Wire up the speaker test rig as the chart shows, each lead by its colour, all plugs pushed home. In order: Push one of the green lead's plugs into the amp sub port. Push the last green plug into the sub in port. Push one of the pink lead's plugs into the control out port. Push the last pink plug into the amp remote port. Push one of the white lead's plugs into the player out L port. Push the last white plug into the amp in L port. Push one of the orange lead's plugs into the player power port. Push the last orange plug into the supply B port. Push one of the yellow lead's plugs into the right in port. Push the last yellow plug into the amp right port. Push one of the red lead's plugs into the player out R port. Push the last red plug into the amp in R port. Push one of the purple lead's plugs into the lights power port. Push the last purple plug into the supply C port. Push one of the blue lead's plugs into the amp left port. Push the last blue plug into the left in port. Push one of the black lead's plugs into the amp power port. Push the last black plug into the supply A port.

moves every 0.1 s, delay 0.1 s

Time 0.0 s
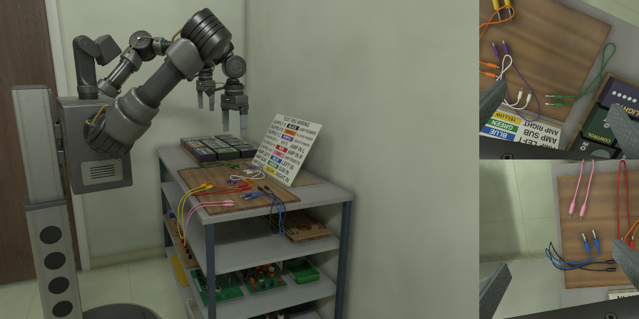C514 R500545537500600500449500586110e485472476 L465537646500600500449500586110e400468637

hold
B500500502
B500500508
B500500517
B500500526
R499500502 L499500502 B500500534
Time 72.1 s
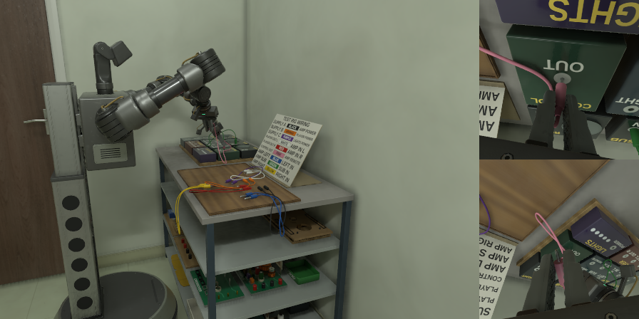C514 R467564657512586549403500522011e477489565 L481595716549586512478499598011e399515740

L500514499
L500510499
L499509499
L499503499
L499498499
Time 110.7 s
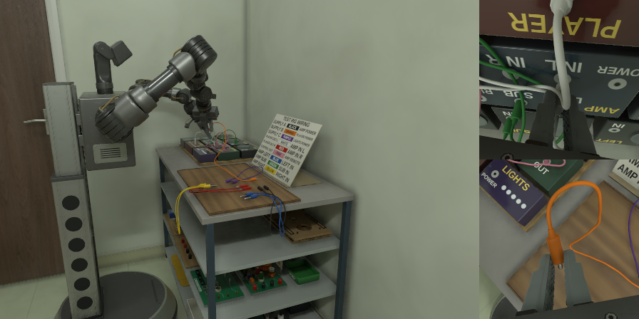C514 R467564657511586550598501478012e469479566 L457595767548587511479499598011e363520754

hold
hold
hold
hold
hold
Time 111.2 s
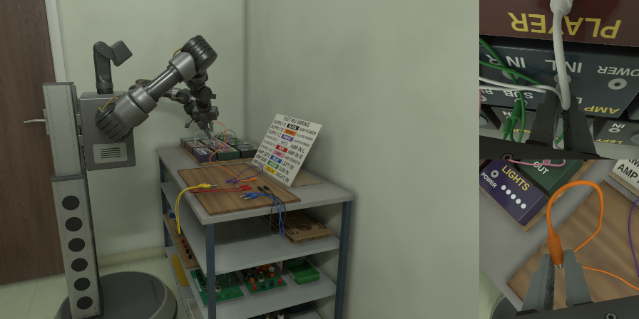C514 R467564657511586549598501478012e469479566 L457595767549587511479499598011e363520754

hold
hold
hold
hold
hold
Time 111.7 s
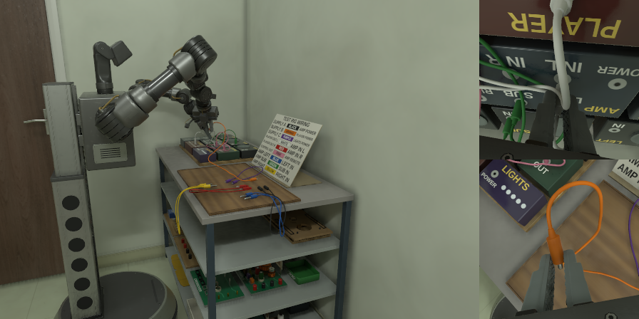C514 R467564657511586549598501478012e469479566 L457595767549587511479499598011e363520754

hold
hold
hold
hold
L501509500
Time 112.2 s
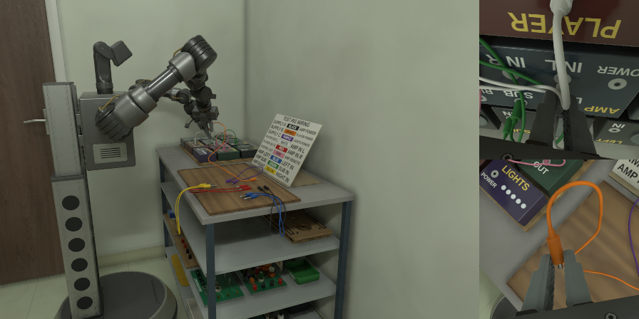C514 R467564657511586549598501478012e469479566 L457595767549587511479499598011e363520754

L501516500
L501517500
L501514501
L501511501
L500509500
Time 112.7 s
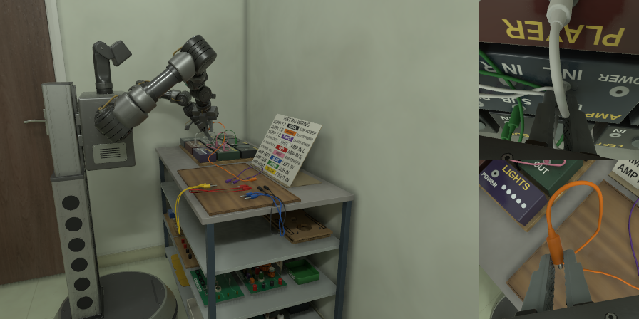C514 R467564657511586550598501478012e469479566 L457597767550586511479499598011e363522755

R501501502 L500504500
L501498500
L501497500
hold
hold
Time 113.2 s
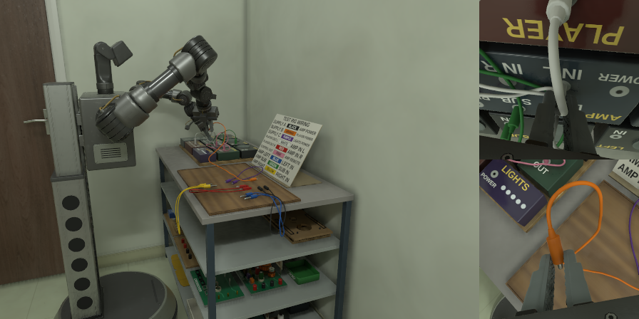C514 R467564658510586549598501478012e469479566 L457597767548587510480500598011e363521755

hold
L501497500500500500510
L500497500500500499509
hold
hold
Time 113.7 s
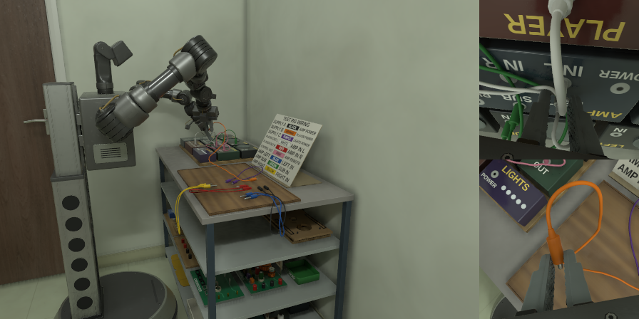C514 R467564657510586549598501478012e469479566 L457597767549587510480500598020e364521754

L495493499e494494500
L485479497e484490501
L478466496e476487501
L475461495
L475455495500500501505
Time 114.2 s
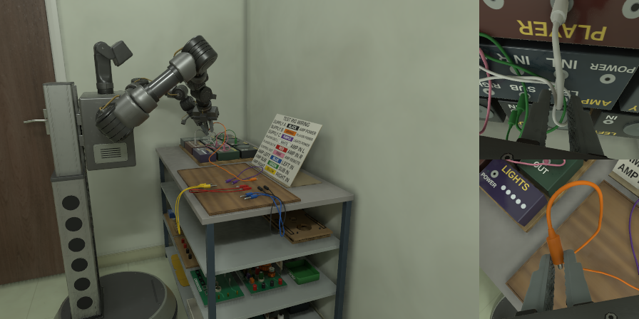C514 R467564657510586549598501478012e469479566 L451587766549586511480500598020e357518755

L475447495
L480445485496501501508
L487449468490503501500e491481495
L496463452484506501500e500483495
L506480440480508502500e508490497
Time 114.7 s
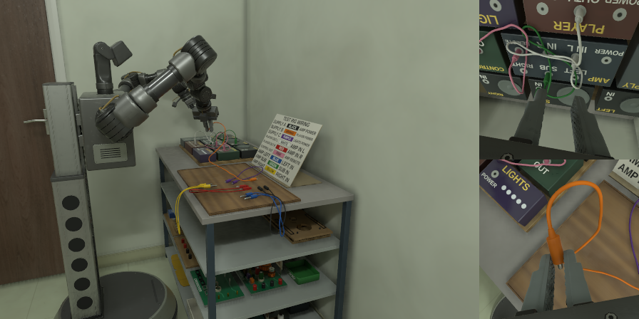C514 R467564657511586549598501478012e469479566 L441561756550587501482508598028e347510753

L513492434477509502500e514498499
L515496432475509502500e516503500
L515496431475509501500e516505500
L514495431475509501500
L514494431475510501500
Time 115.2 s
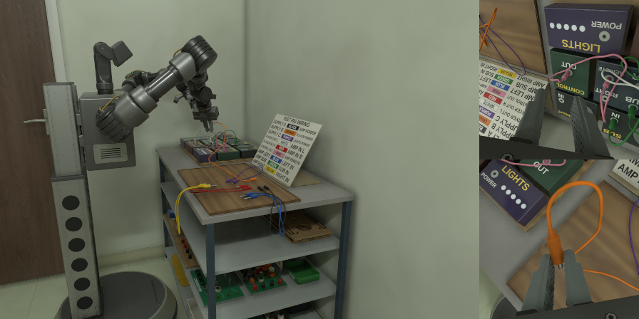C514 R467564657511586549598501478012e469479566 L449556723546579460496547588028e353509753

L514494432475510501500
L514494432475509500500
L513493433475509500500e525520500
L513495436478508500500e528519498
L514501439482507500500e532520496
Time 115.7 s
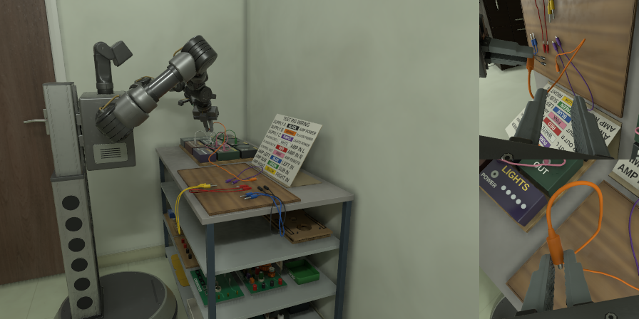C514 R467564657511586549598501478012e469479566 L457553688536554424509579561028e365517753

L514510446488504500500e533518493
L515516452
L511515465
L505509482499500500500
L501502495
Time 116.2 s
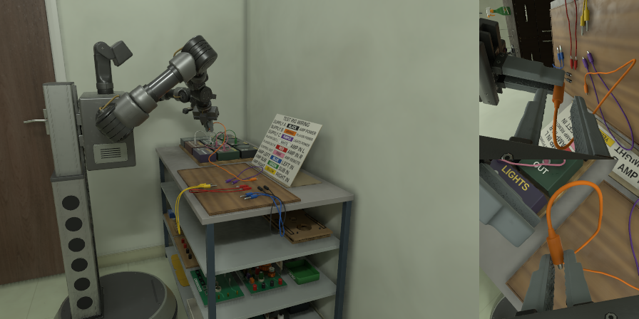C514 R467564657510586549598501478012e469479566 L465559665532544416512586549028e381524750

hold
hold
R500499499 L506503493
R500498498499499499500 L511505486
L510505487
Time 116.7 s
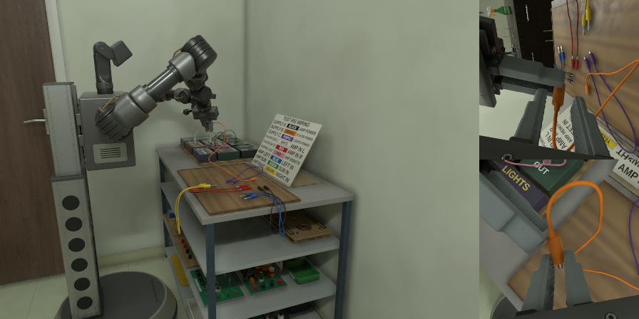C514 R467564657511586549598501478012e469479566 L466560663532543416512587549028e383524750

L506503492
L502501497
hold
R500500500
L500500499500500500491
hold
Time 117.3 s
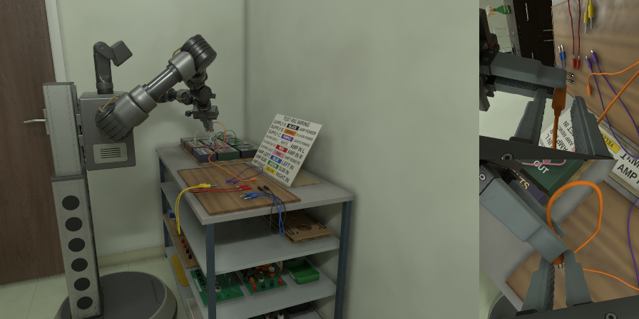C514 R467563657511587549598500479012e468478566 L469561660532543416511587549028e387525748

hold
hold
L500500500500500500481
hold
hold
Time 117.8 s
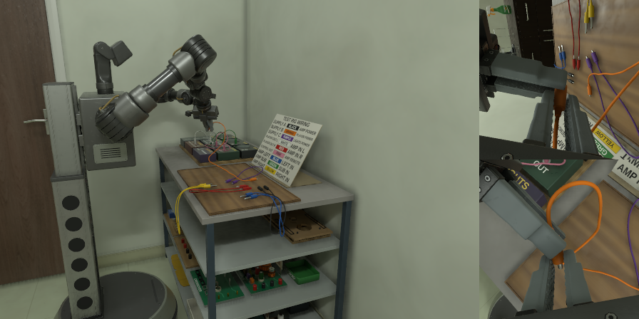C514 R467563657511587549598500479012e469478566 L469561660532543416511587549013e387525748

hold
hold
hold
R500500500500500500516
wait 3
R500493494500501500500 L501496507
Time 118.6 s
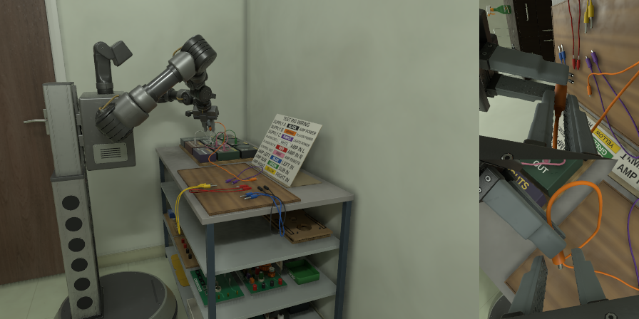C514 R467564657511587549598500479028e469479566 L469561660532543416511587549012e388525748

R500481485499502501500 L504489518
R511488476497507503500 L505487520
R530513471493514506500 L502492511
R545535468489519508497
R550543468488520509500e515521504
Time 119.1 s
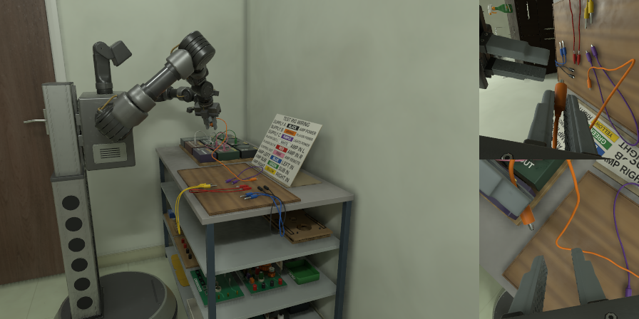C514 R472561649512589543595502469028e469477560 L469557666532543416512587549012e385524749

R549542468488521509500e514522506
R547540468488521508500e515525509
R546540467488521508500e515528511
R547541468489520508500e517536511
R547541469489520508497e518543514
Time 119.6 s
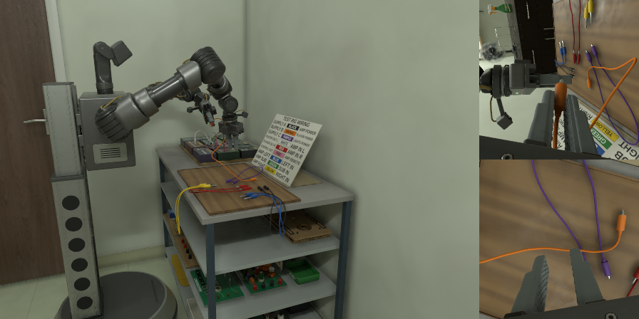C514 R499583633509598518576505435025e478490564 L470557666532543416511587549012e385524749

R547541468488521508500e516549519 L501500500
R535531475491516506500e510539519
R517516487495508503500e504522511
hold
hold
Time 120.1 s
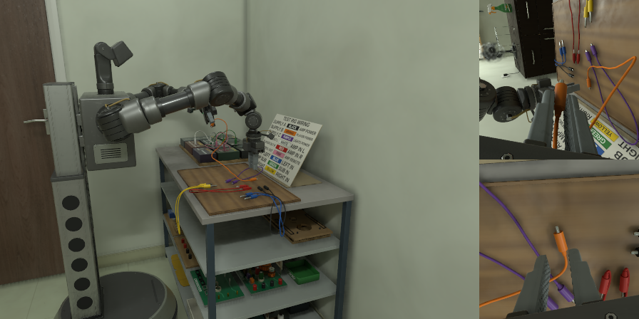C514 R519601620499600500553501415022e484510571 L470557667532543416511587549012e385524749

hold
hold
hold
hold
R505512503500498499500
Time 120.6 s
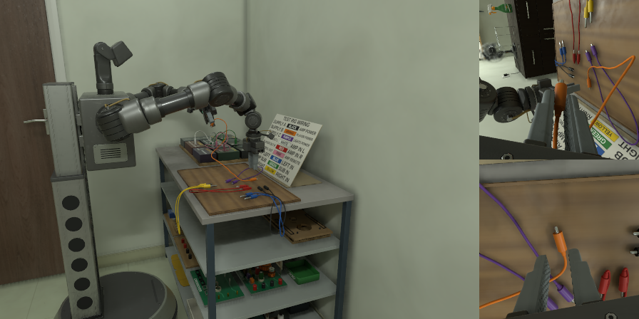C514 R518600620499600500553500415022e484510571 L470557666532543416511587549012e385524749

R509525505500497499500e504525510
R509528504500497500500e504527510
R506523502e503521506
R502517501e502514502
R499513500500500499500e501508502
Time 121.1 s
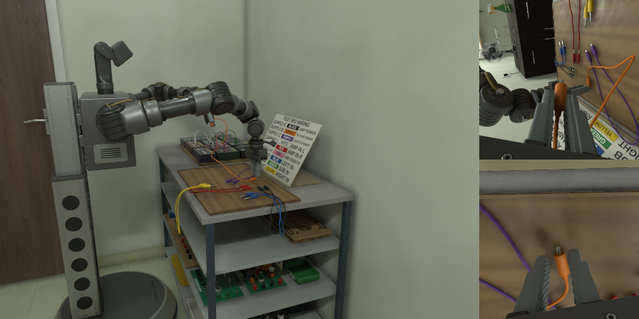C514 R522610622500600500556500417022e485519575 L470557667532543416511587549012e385524749

R500507500e500503502
R500503500e500501501
Re501502498
R500500500500500500497
hold
